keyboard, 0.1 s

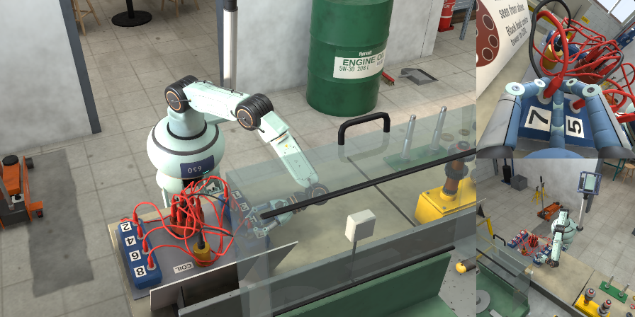R 6 1177 1173, -91 30 -29, -30 1 95, 9, tips 0 -18 147, 9 7 144, -3 7 141. Base. Camera 1280, -2 60 80, 100 3 0

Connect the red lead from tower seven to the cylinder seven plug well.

> a1 f1 x9
